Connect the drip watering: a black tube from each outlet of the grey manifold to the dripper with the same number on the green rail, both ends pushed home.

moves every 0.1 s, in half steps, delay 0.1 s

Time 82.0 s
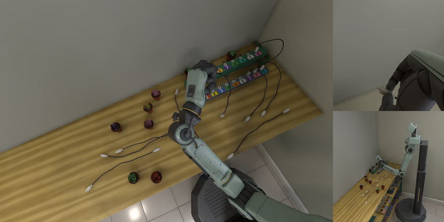C567 R531628341577528558476429566000t523541629i525565631m508553580r486550570e552670232

R541446506514504476500t502520489i504481486m500501498r500501499
R552454507509502476500
R560464508504502478500i504480486
R568472510499502478500t503521488i504479485
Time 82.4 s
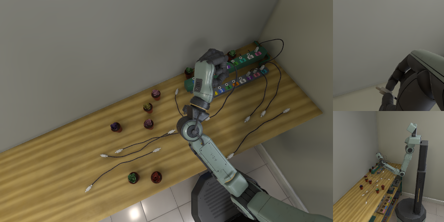C567 R540615342581508558465427559000t523541629i525566631m508554578r486551570e555671232

R573484510492500479500
R574502508487500481500
R570520506481500484500t503523487i505478483m500500499r500500499
R565536508476498486500
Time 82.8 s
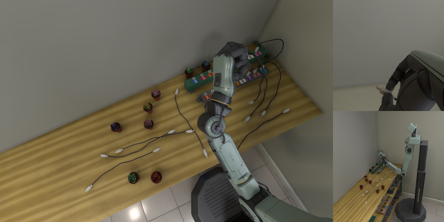C567 R555611344582498557455437563000t523541629i525565631m508554578r486551569e562673228

R558550508473498487500
R548560507473500487500t502524486i505477482m500500499
R538570509474500490500
R530578512474500494500
